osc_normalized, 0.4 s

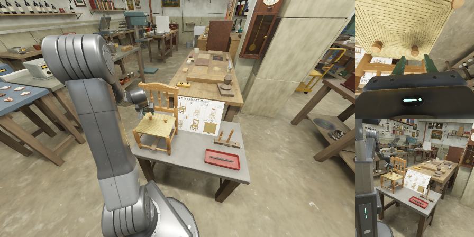R 503 -344 280, 31 -28 -91, 66 75 -1, 49. Base. Head -43 42. Camera -107 -58 816, 54 -50 -67, -68 -73 0

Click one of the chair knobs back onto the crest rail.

[0.033, -0.032, -0.114, 0.000, 0.000, 0.000, 0.11, 0.000, 0.000, 0.000, 0.000, 0.000]
